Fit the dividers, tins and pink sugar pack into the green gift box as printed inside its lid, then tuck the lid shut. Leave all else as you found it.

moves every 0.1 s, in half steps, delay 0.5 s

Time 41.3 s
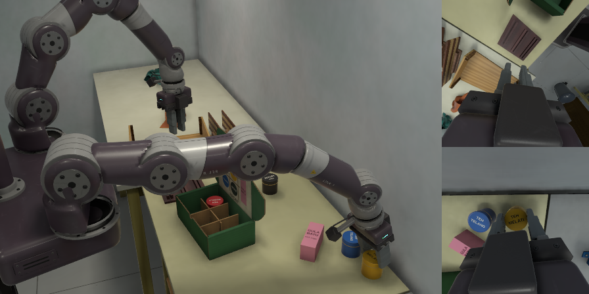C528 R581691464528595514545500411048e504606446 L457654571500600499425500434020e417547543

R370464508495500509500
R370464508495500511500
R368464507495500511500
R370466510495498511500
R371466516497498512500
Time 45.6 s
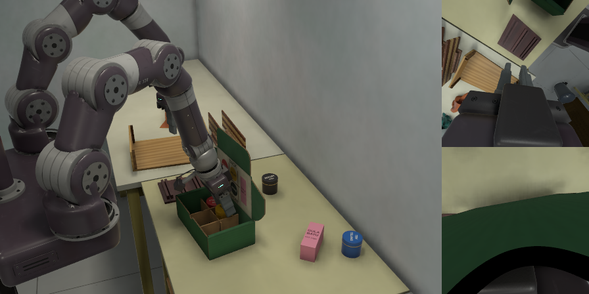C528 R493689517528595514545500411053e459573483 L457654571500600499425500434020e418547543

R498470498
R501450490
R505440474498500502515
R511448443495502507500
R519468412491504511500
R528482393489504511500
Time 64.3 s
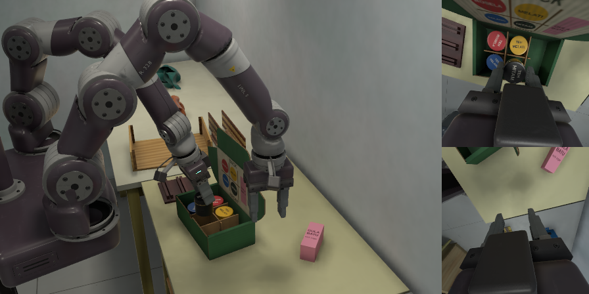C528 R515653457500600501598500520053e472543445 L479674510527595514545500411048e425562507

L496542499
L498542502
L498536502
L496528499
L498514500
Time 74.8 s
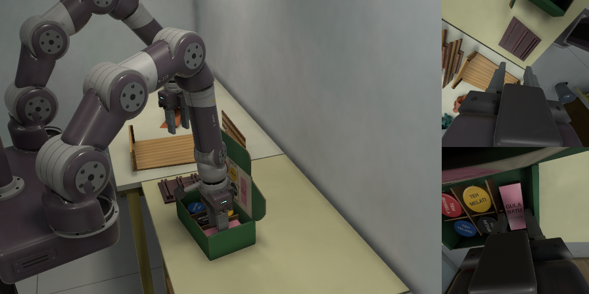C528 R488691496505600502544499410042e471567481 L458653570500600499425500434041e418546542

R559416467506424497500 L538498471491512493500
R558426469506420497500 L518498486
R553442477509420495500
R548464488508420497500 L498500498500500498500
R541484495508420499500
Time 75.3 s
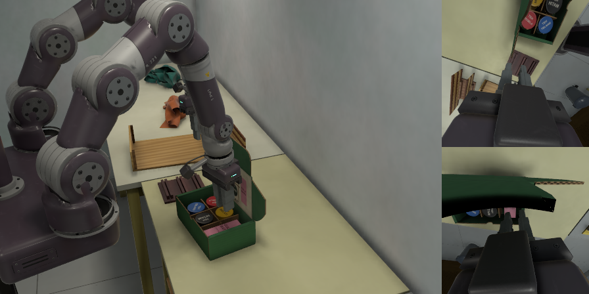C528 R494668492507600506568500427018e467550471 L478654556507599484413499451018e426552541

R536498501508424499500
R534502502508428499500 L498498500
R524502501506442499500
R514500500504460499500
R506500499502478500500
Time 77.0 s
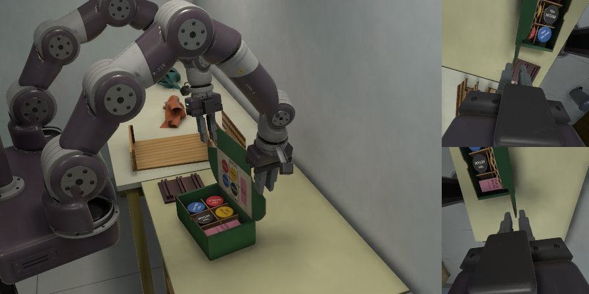C528 R516655486490598519589500545018e477549456 L481655553509598482411500455018e428554540

R498512502 L499512496
R498504500500500500497 L498504498500500500497
hold
R498498500500500500497 L498498500500500500497
R498498500
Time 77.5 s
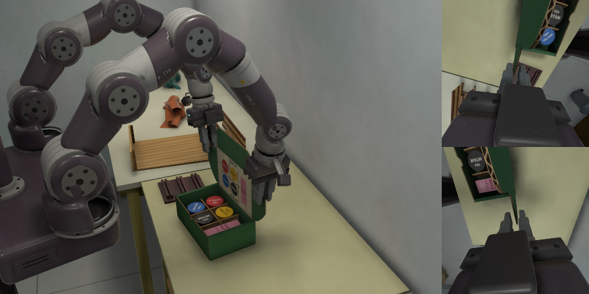C528 R515662486491598519589500546015e479553457 L482662552510598481411500454012e431558541

R498498500500500500497
hold
hold
L498498500500500500496
R496498499
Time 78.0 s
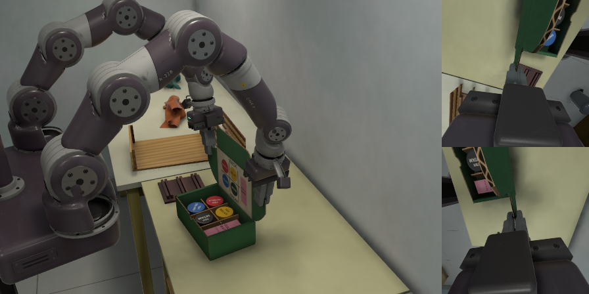C528 R515664487491598519589500546007e480554458 L482664551510598481411500454002e432559541

hold
L498498500500500500509
hold
hold
hold
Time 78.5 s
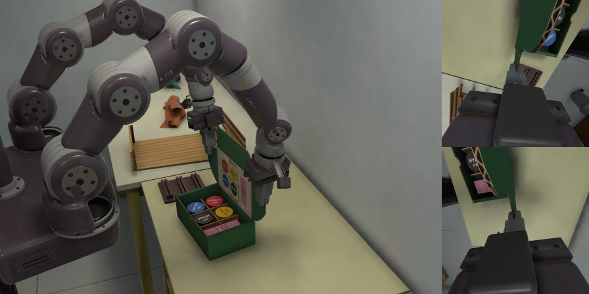C528 R515664487491598519589500546002e480554458 L482664551510598481411500454001e432559541

hold
R494498499498506500500 L494498497500494502500
R490498499498516502500 L493498495498484502500
R484498496497530506500 L487498490495468505500
R478498495495544509500 L482498486493454509500
R472498494496556516500 L480498481489444511500
R468498496499564520500 L481498475483438510500
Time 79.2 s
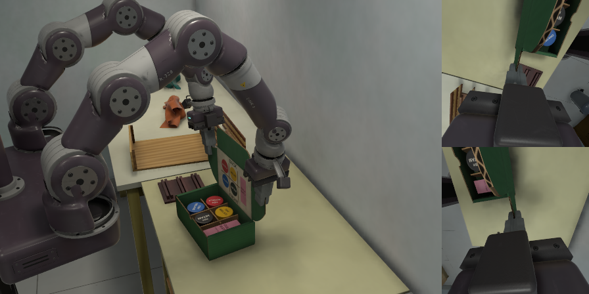C528 R515664487491598519589500545002e480554458 L482664551510598481411500454002e432559541

R466498500503566525500 L483498472479434509509
R467498504507566527500 L485498472474432511500
R471498506510566532509 L490498470470434510509
R472498511512564536500 L494500471466436510509
R474500513513564538509 L496500471464438512509
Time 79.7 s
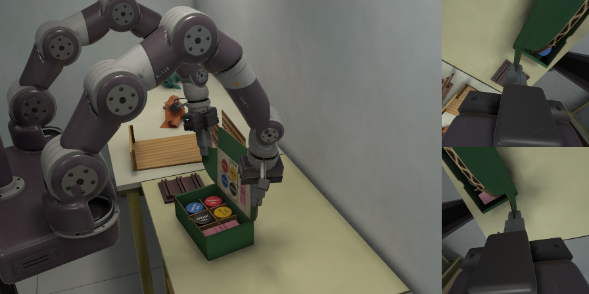C528 R510663486491598520599508508002e479552458 L479663549511598481436492424003e430557540

R476500513511560538509 L497500473464442514509
R478500513509556539509 L499500474462444515509
R480502514509550539509 L499502474464448514509
R481504510510542532509 L495504477470458510509
R479508503510530519509 L491508479477472503509
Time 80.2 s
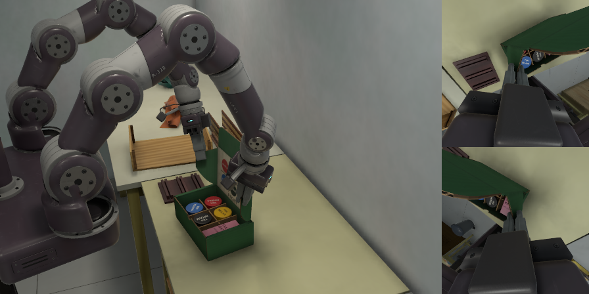C528 R503663488484593533582531453008e478551455 L476663541518593467491468406009e428555540

R478512495510518503509 L484512482491484493509
R479516491511508491500 L480518485500492486500
R479520487512504483509 L478522485506498481509
R481522488513502477500 L477524487509500479500
R482524486511502477500 L477524487511502479500
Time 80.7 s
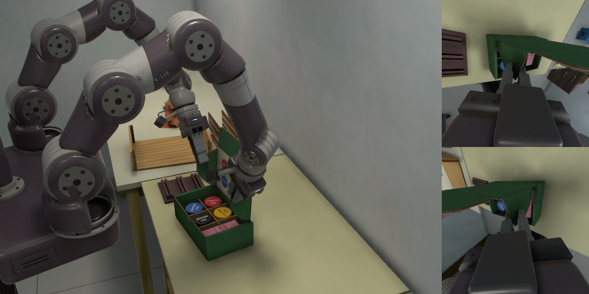C528 R498663492478584550544555429016e481553453 L477662535528584453533446423016e427557543

R484526486511500479500 L477526489510502481500
R486528486508498481500e507524491 L479528489510502483500
R488528486508500481500e512516498 L481530490510502485500e490526499
R489526489508500485500 L485528492508502485500
R491522491507500489500 L489524495505502489500
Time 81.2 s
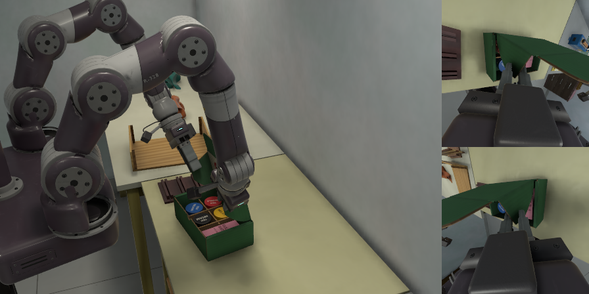C528 R492667490491579560548556433017e479555450 L472666532545579458527443422017e423558542

R497514494505500493509 L492516497505500493500
R499508496502502496500 L496510498
hold
hold
hold
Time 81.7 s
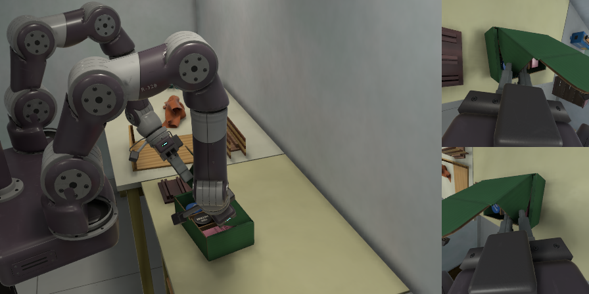C528 R487673487504575567559552438018e480561448 L467673529557574465517447417017e418563540

hold
hold
R502500498500500500510
R502500498500500500509
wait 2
R500496498
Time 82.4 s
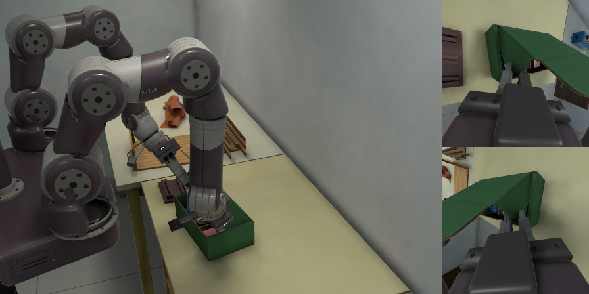C528 R487675487507573568560551439018e480564447 L466674529559573466516448416017e417565540

R499488490
R499474478
R497458463e477462461
R497446459498494500500
R494440465494488499500
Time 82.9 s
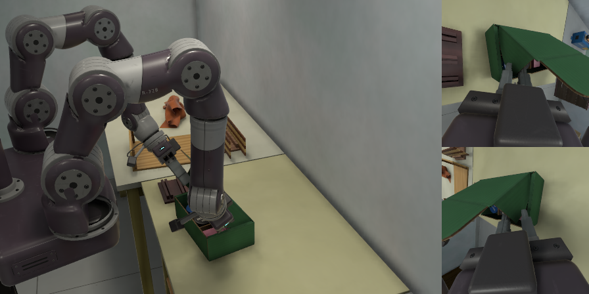C528 R487675487507573568560551439027e480564447 L466674529559573466516448416017e417565540

R490436483490476499540
R481434504484464498540
R473434519478456495534
R471434525478454495500
R476440529479454493500
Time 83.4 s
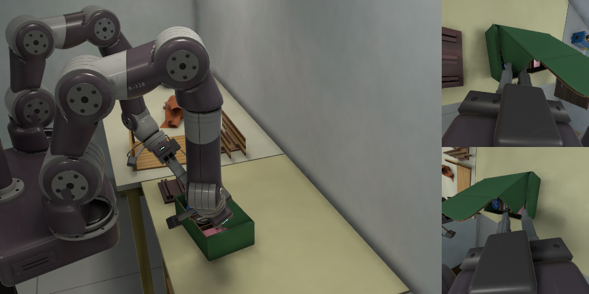C528 R487668481507573568560551439027e476556440 L466674529559573466516448416017e417565540

R485448540477452491500
R497462558477450489500
R511478574479450487500
R519488585480448483500
R521492589480448481500
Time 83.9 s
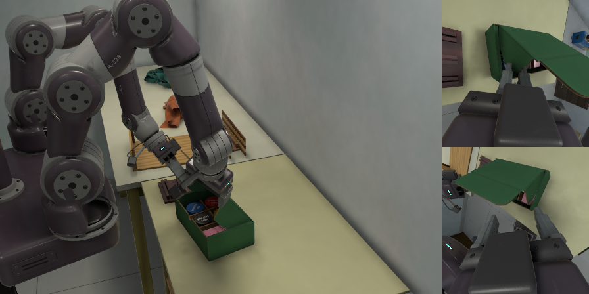C528 R481649480489583554580540454079e461538442 L466674529559573466516449416017e417565540

R518498583482448480500
R511506572485450478500
R504516561487450476500 L498502500
R500522550489452476500
R493522537491460479500
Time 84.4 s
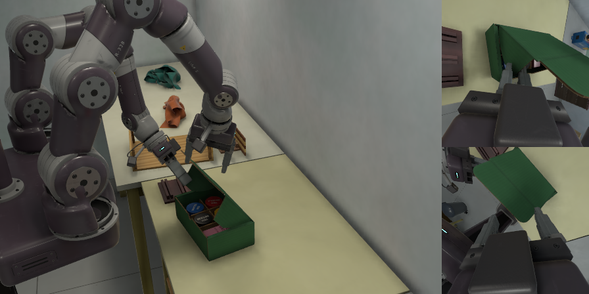C528 R483640496481594527597523489079e456535454 L466674529559573466516449416017e417565540

R487522521494472485500
R485518506497484492500
R486512496501494496500
R489508493
hold
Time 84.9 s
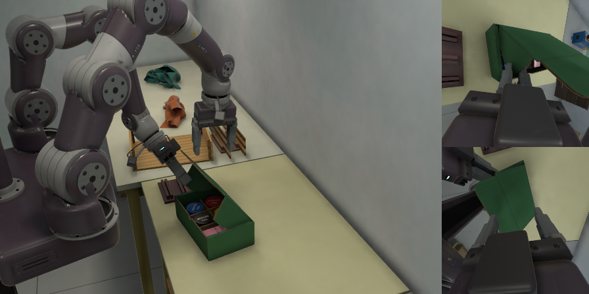C528 R486642515494600504594504533079e456542471 L466674529559573466516449416017e417565540

hold
hold
hold
hold
hold
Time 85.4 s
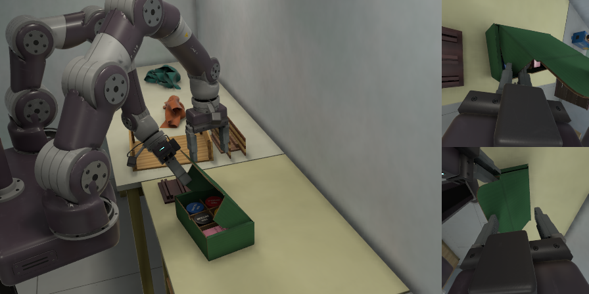C528 R483647518501600501589498546079e453544475 L466674529559573466516449416017e417565540

R500498498
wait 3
L500502500500500500510
L500502500500500500507
hold
hold
L495500495
R498500498 L489504495500502500500
L479510493
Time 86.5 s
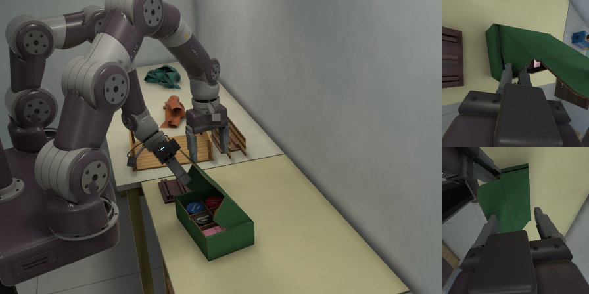C528 R483647518501600501589499546079e454544475 L466674529559573466516449416017e417565540

L469518490498504500500
L471516492
L481510494
L490504497
hold
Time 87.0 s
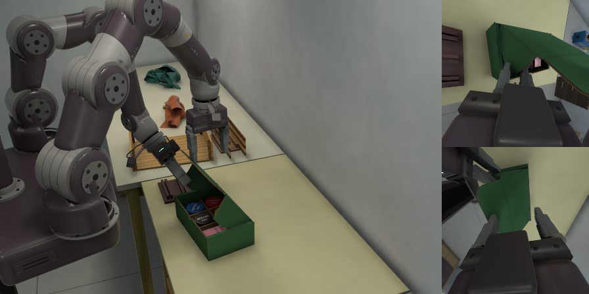C528 R483647518501600501589499546079e453544475 L465675529559573466515448416024e417566540

hold
L498498498500500502476
hold
hold
hold
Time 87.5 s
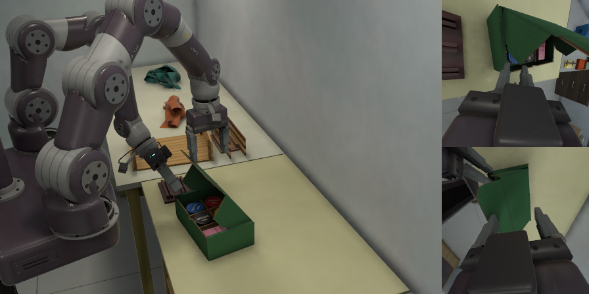C528 R483647518501600501589499546079e454544475 L460679528558573464514448416024e416569542

L500500498
L502502500
L506506501
L510512503
L511516505
L510516503
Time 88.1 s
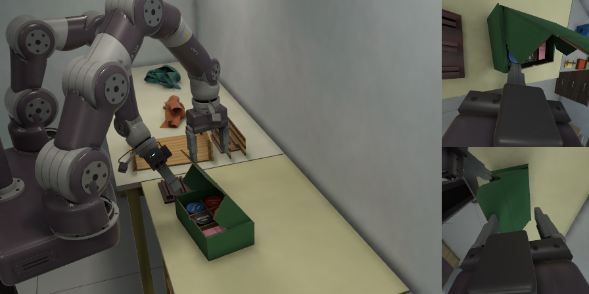C528 R483647518501600501589499546079e454544475 L459679528558573464514448416000e416569542

L504516501
L502512500
L502512500502500500500
hold
hold
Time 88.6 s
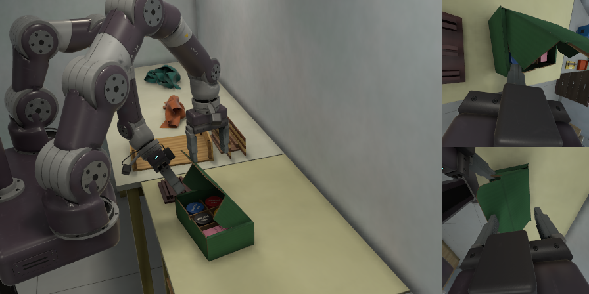C528 R483647518501600501589499546079e454544475 L462682529558573464514447416000e418572543

R494504497
R486512496
R477524493
R473536491498502498500
R475544491
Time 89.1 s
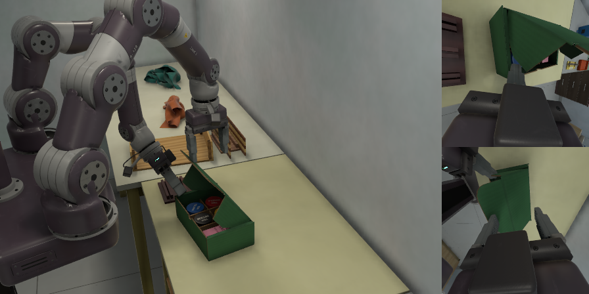C528 R483647517501600501589498546079e454544475 L462683529558573464514447416000e419573544

R481552492
R494556499
R507556505
R521550513500500502500
R530546518499500506500
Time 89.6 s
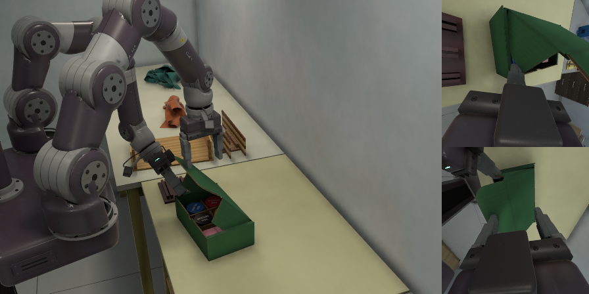C528 R479651516501600501589498546079e452545476 L462683529558573464514447416000e419573544

R530532516497502508500
R519518512497502508500
R500496502502500498500
R483478492507500489500 L502508500
R475464487507500489500 L500504500
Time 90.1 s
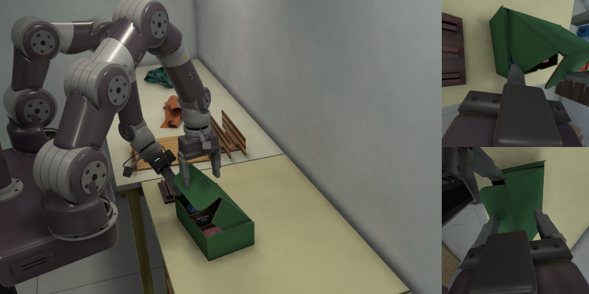C528 R477664515501600500589499546079e456553483 L462683529558573464514447416000e419573544

R477462487505500493500 L498498500
R485472492 L494492503
R490484497 L489490507504498502500
R496492498 L488496513505496507500
R498496498 L490504513507496511500
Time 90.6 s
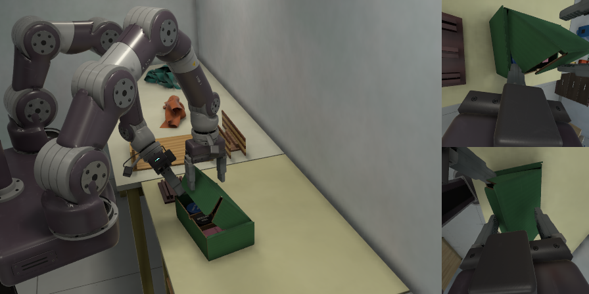C528 R479668517499600499589501545079e458555484 L462683529558573464514447416000e419573544

L497514510507496511500
L501520506505498509500
L502516502
L500512500
L500512500
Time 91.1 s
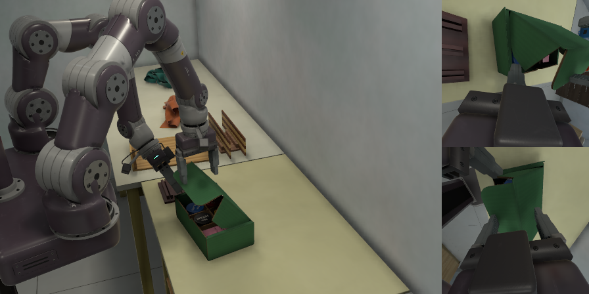C528 R476662515502600501589498545079e453549480 L461682530557574465516449416000e417571543

hold
R500500500
hold
hold
hold
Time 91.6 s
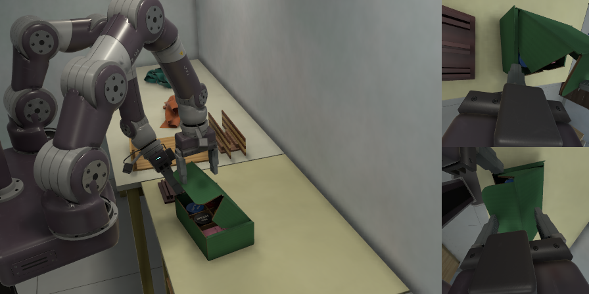C528 R476661515502600501589498545079e453549480 L460684532553579469520453414000e419571543

R502500502
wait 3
R501506504500502500482
R503512506
R503522506
R503532506
R503538506
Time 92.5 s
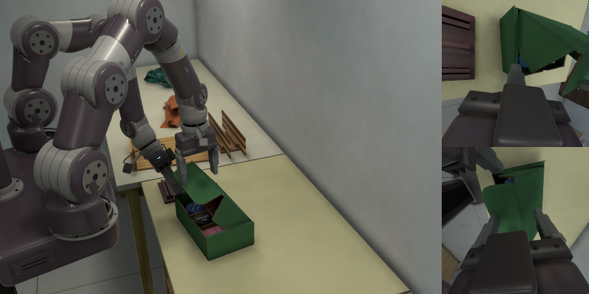C528 R476661515502600501589498545079e453549480 L460684532553579469520452415000e418571543

R503540504498500502500
R506538503
R508534503500500502500
R504530502
R500526500
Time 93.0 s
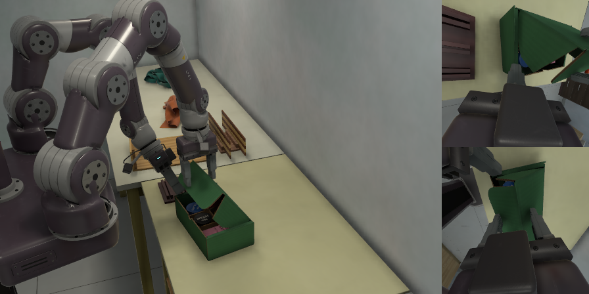C528 R476665516502600501589498545061e455552483 L460684532553579469520452414000e419571543

R497524496501500496500
R493524493501500494500
R485518490501500496500
R481510488
R480504485
